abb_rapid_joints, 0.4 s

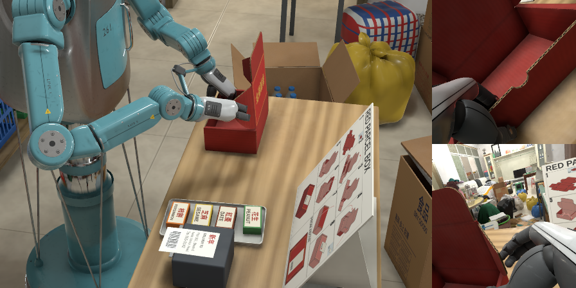R joints 18 42 -35 119 35 -38 74, 462 -90 150, 9 81 -57, 99 -11 0, 42, tips 15 18 124, 21 75 125, 4 75 125. L joints 21 26 -49 116 5 -84 50, 394 109 16, -11 1 -99, -99 8 11, 0, tips 16 -41 123, 21 -52 123, 4 -52 123. Torso joints 327. Base. Camera 711 -1530 1020, -16 82 -55, 98 19 0
T_ROB_R: MoveAbsJ [18.4,41.9,-35.4,119.3,35.0,-37.5,74.4], vmax, fine, tool0;
T_ROB_R: g_MoveTo 42.1;
T_ROB_R: Set_thumb [15.0,18.3,124.2];
T_ROB_R: Set_index [21.0,75.4,124.9];
T_ROB_R: Set_middle [3.7,75.4,125.2];
T_ROB_L: MoveAbsJ [20.7,26.0,-49.4,116.0,5.0,-83.7,49.8], vmax, fine, tool0;
T_ROB_L: g_MoveTo 0.0;
T_ROB_L: Set_thumb [16.0,-40.6,122.6];
T_ROB_L: Set_index [21.4,-52.1,123.1];
T_ROB_L: Set_middle [4.2,-51.9,122.6];
Set_torso [327.4];
Set_base [0.0,0.0,0.0];

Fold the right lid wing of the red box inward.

T_ROB_R: MoveAbsJ [12.6,34.0,-34.4,124.7,19.6,-44.8,81.1], vmax, fine, tool0;
T_ROB_R: g_MoveTo 36.9;
T_ROB_R: Set_thumb [15.0,23.3,124.2];
T_ROB_R: Set_index [20.8,73.1,124.9];
T_ROB_R: Set_middle [3.7,73.4,125.2];
T_ROB_L: MoveAbsJ [20.0,26.1,-50.0,114.3,4.9,-82.5,49.8], vmax, fine, tool0;
T_ROB_L: Set_thumb [20.1,-73.7,103.4];
T_ROB_L: Set_index [18.9,-31.4,112.3];
T_ROB_L: Set_middle [5.0,-44.6,118.5];
